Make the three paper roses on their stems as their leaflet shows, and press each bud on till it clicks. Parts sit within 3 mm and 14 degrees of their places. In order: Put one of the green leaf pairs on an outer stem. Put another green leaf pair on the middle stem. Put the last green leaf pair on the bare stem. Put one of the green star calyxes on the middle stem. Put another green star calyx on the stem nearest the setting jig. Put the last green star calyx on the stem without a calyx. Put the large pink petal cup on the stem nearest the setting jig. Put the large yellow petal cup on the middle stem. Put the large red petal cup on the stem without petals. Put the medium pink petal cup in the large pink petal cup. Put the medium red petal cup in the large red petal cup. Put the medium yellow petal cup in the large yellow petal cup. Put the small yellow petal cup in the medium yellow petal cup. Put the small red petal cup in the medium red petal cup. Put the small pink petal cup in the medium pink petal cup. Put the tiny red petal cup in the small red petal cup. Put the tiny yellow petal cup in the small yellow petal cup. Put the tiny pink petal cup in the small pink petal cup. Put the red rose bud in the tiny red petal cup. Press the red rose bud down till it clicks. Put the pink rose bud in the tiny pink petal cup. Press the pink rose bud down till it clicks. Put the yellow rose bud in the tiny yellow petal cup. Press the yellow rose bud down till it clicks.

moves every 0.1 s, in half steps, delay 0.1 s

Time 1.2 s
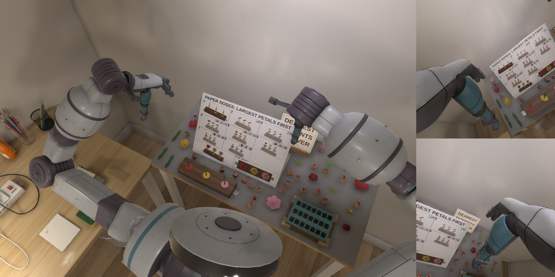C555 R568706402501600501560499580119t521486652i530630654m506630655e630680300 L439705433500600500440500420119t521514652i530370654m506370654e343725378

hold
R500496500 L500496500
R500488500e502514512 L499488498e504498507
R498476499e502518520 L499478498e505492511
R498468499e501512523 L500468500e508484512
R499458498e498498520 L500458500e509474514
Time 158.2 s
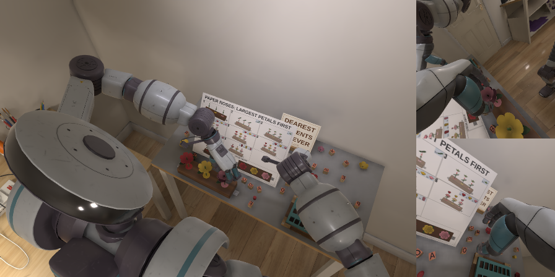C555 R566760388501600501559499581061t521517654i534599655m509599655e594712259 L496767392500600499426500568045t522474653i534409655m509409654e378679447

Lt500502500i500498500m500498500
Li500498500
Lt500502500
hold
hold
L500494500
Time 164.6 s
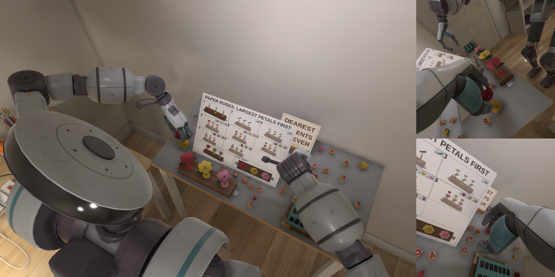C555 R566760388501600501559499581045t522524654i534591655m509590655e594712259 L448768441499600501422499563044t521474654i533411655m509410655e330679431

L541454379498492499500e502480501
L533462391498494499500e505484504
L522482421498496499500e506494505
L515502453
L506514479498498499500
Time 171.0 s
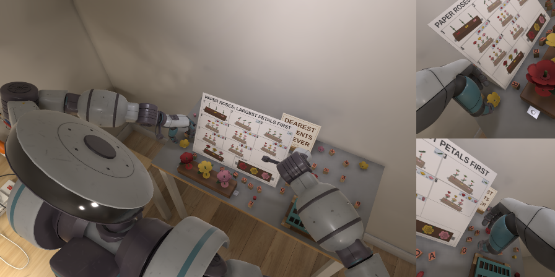C555 R566760388501600501559499581045t522525654i534590655m509591655e594712259 L449783449500600500416500446051t522477654i534406655m509406655e321685424

L502516497i500500499
hold
Li500500499
hold
hold
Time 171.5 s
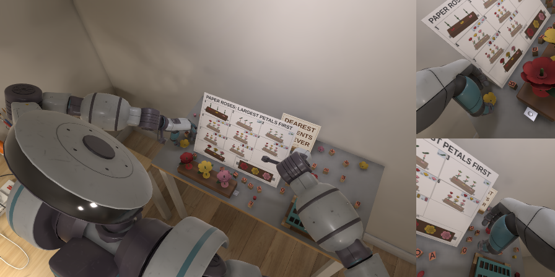C555 R566760388501600501559499581045t522525654i534590655m509591655e594712259 L450786447500600501416501446050t522477654i533407654m509406655e322688425

L500500500
hold
Li501499501
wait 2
L493504502500498500500i500501500
L488508506
L488514506500498500500
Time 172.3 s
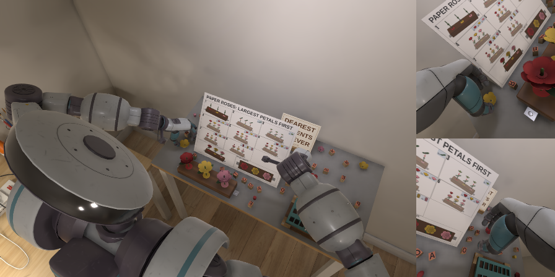C555 R566760388501600501559499581045t522525654i534590655m509591655e594712259 L449787448500600501416501445051t522477654i534407655m509406655e322688425

L493520502
L497524500
L500522500
L500518500
L500514500
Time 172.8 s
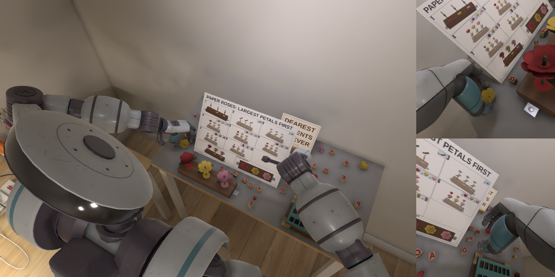C555 R566760388501600501559499581045t522525654i534590655m509591655e594712259 L448792448500600501417501445051t522477654i534407655m509406655e322690424

hold
hold
hold
Lt500496500i500504500m500504500
Lt500494500i500506500m500505500
Lm500505500
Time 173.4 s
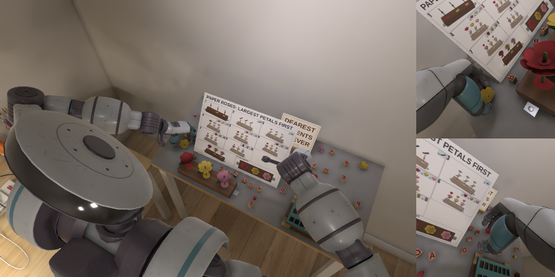C555 R566760388501600501559499581045t522525654i534590655m509591655e594712259 L448793448500600501417501445047t522476654i534409655m509408655e322691424

Lt500499500i499501500m500500499
hold
Lm500499500
hold
hold
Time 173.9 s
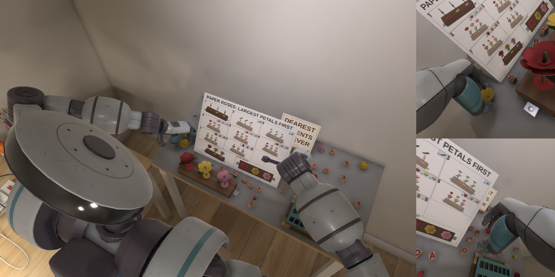C555 R566760388501600501559499581045t522525654i534590655m509591655e594712259 L448793448500600501417501445045t522474654i533410655m509409654e322691424

R521490506500504500500t500502500i500499500m500499500 L500492500t500498500i500502500m500502500
R544486512500512500500 L500482500
R578494521500520500500i500498500m500498500 L493466505
R600512526500528500500t500502500i500499500m500499500 L485454509t500498499e481468492
R612522530501536498500i500499500 L469434513499512502500
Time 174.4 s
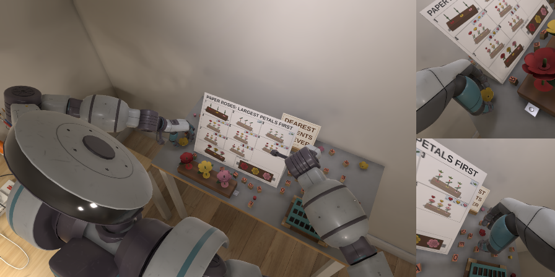C555 R577759391500600501567499574042t522527654i534589655m509589655e594712260 L447788449500600501417501445043t522474654i533411655m509410655e321689424

R610528532501540498500i500499500m500499500 L460420509499524502500
R607530529502542497500 L473416486500536500500
R604532527501542496500 L503420458500544500500
R603534528501544496500e493526553 L536440436497550500500
R606536531500544497500 L555460428497552500500
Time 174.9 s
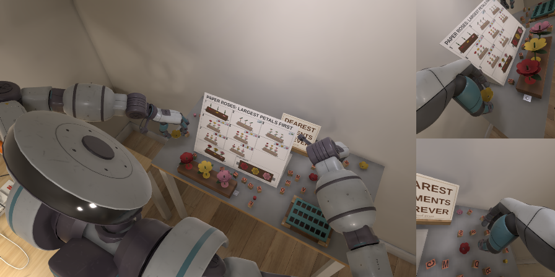C555 R604766398501600501589499546039t522528654i534588655m509588655e593718269 L443769445501600502405501469043t521474653i533411655m509410655e312678418

R607536532501544496500 L564476423499554502500e552486541
R606534531501542496500 L566480424499554502500e561486546
R607534529499542494500 L562480422497556500500e568490547
R607536529499538494500 L562482419497554500500e575494547
R600540529501532496500 L563482418497552500500e582496548
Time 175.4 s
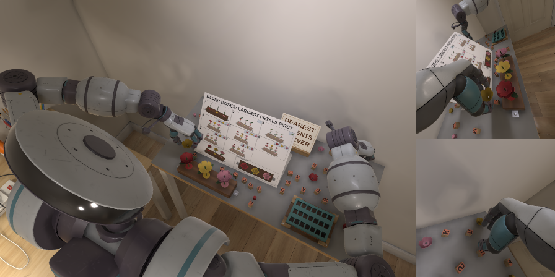C555 R632775406502600501599498510039t522528654i534588655m509588655e590723286 L459762425500600501401500516043t521474653i533411655m509410655e324674428

R590538526501526496500 L566484417497550500500e588500547
R565532518501518496500 L564486420497544500500e589502543
R537526512501510496500 L557492425498536499500e584504536
R515520504 L541500443500524500500
R503512500 L523510462500514500500
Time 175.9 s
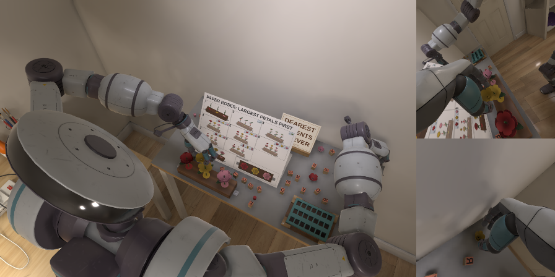C555 R649784411502600500600498493039t522528654i534588655m509588655e586726301 L474759406500600500415500552043t521474653i533411655m509410655e345674439

R498504499 L508512483
L502512497
hold
R500502500 L500504500
hold
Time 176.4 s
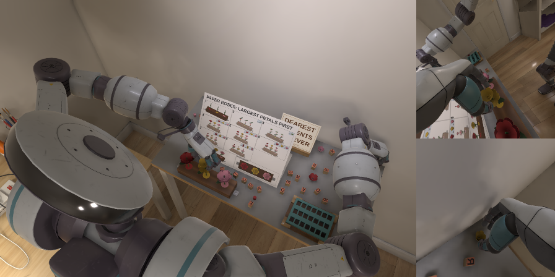C555 R649785411504600501600496493039t522528654i534588655m509588655e586727301 L476762403500600500417500555043t521474653i533411655m509410655e351675441

hold
hold
hold
R499510502 L500502500497502498500
R500520500500502500500 L500506500494504495500
R500528500 L500512500495504496500
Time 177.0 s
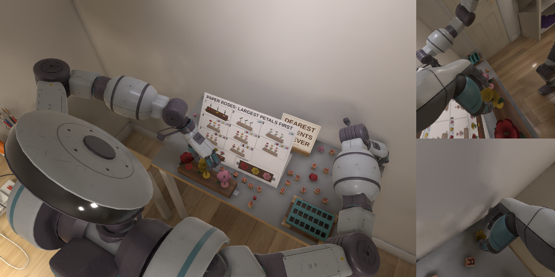C555 R649786411504600501600496493039t522528654i534588655m509588655e586727302 L476762403501600499417502556043t521474653i533411655m509410655e351676441

R500526500 L500514500
R499522502 L500520500
R500518500 L500526500
hold
L500508500
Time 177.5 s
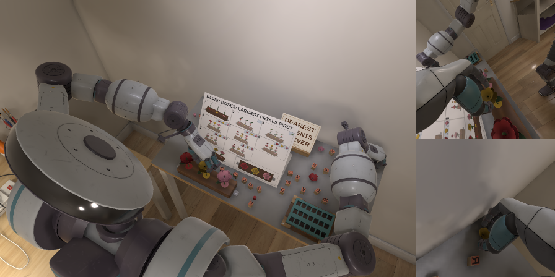C555 R649792411504600501600496492039t522528654i534588655m509588655e584729303 L476767403502600498418503557043t521474653i533411655m509410655e350679440

L500500500
hold
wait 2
Rt499504500i500496500m500496500 Lt500499500
Rt499506500i500495500m500495500 Lt501500500i500501500
Ri500495500m500495500 Lt500501500i500499500m500499500
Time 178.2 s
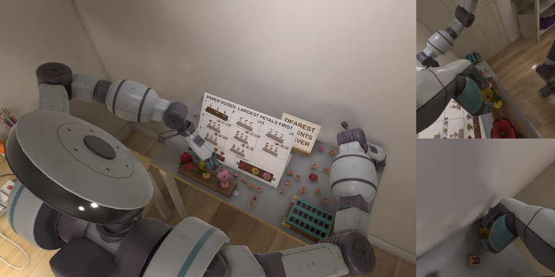C555 R649792411504600501600496492035t521530654i534586655m509586655e584729303 L476767403502600498418503557043t521474653i533411655m509410655e351680440

Rt500502500i500499500m500499500
Lt500502500i500498500m500498500
Rt500501499 Li500498500m500498500
Lt500503500i500497500m500497500
Rt500502500i500498500m500498500 Lt500502500i500496500
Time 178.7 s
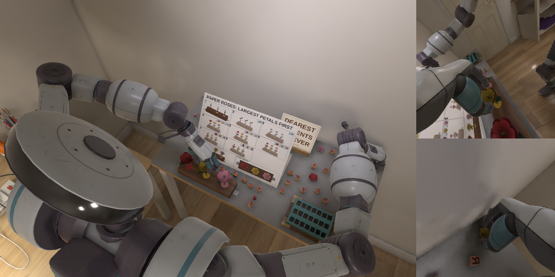C555 R649792411504600501600496492031t521532653i534584655m509584655e584729303 L476767403502600498418503557047t522476653i533409655m509408655e350680440

Rt500502500 Lt500501500i500498500m500499500
hold
Rm500499499 Li500500499
hold
hold
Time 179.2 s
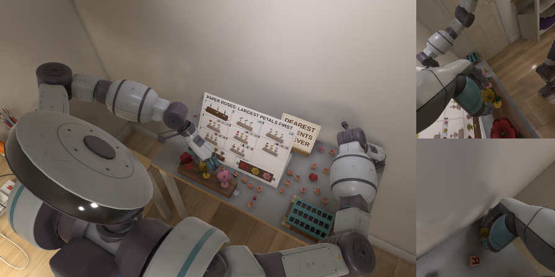C555 R649792411504600501600496492030t521533654i534583655m509583655e584729303 L476767403502600498418503557050t521477653i533407655m509407655e350680440

hold
R500492500 L500490500
R498484499 L496478505e494484498
R492474488500496500500 L484468523500496500500e473478492
R480470471500492500500 L465468547500492500500e451480481
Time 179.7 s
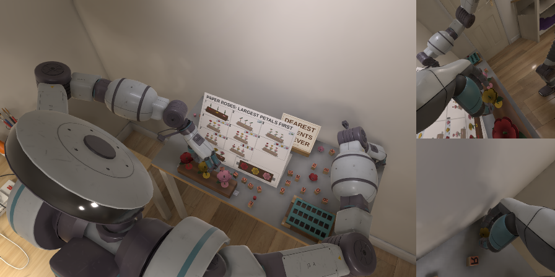C555 R649789411504600501600496492030t521533654i534582655m509583654e584729302 L476764403502600498418503557051t521477653i534406654m509407655e350679440

R458474441499486502500 L444478576502488501500e428488471
R437474419500480500500 L432486594502482501500e419490463
R420480408499476502500e525474366 L426496602500478503500e419494461
R410484410499472502500e520464370 L424502601500476503500e426496458
R406484419500468503500e517456380 L426504605502476501500e436496459
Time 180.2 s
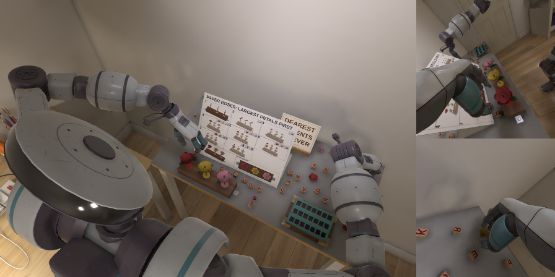C555 R635783394505600501600495508030t521533654i534582655m509583654e589725279 L460760425502600498410502544051t521477653i534406654m509407655e333675433

R401488426499466504500e511452391 L426510605503476502500e443496462
R395490436498464503500e508450407 L425512604502476504500e452500467
R392484449498462503500 L428508603502478504500e461500472
R389486460499462504500 L430514597500480503500e468500477
R387484471499462504500 L438514591502484501500e478504483
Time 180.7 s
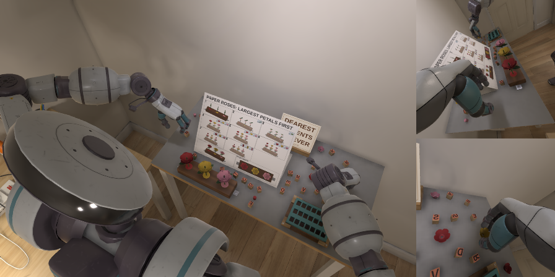C555 R608779377505600502592495538030t521533654i534582655m509583654e592713253 L441762451500600499403501525051t521477653i534406654m509407655e318675423

R386484486499460504500 L455514569502488501500e488502490
R386482498499458502500 L471514543
R386484511499458502500 L487512520
R389482524500458503500
R391482533500458503500
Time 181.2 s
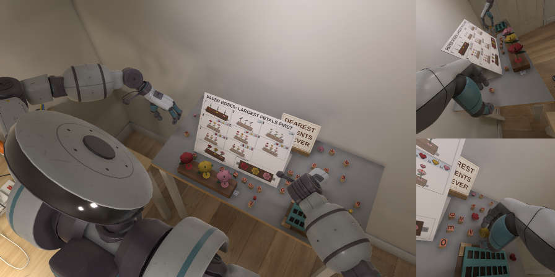C555 R579775376504600503573495568030t521533654i534582655m509583654e592708246 L432765464500600499402500518051t521477653i534406654m509407655e315676421

R392482539500458503500e500526536
R393480545500458503500e499528546
R394478546499458502500e499532553
R394478543500458500500e495536557
R391480541500458503500e494536559
